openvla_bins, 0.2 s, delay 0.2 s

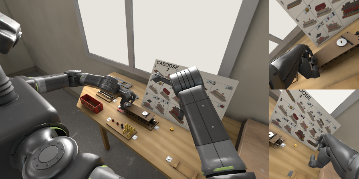R 197 91 544, 3 82 57, 65 -45 61, 23, tips 16 20 106, 16 74 107, 6 43 74, -10 40 66, -22 39 60. L -35 95 812, 2 82 57, -64 45 -62, 23, tips 16 -20 107, 17 -74 107, 6 -44 70, -10 -42 61, -22 -40 55. Base. Camera 586, -3 -82 -56

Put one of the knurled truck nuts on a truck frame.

128 128 128 128 128 128 62 128 128 128 128 128 128 128 128 128 128 128 128 128 128 128 127 121 123 128 128 128 63 128 128 128 128 128 128 128 128 128 128 128 129 128 128 129 128 128 128
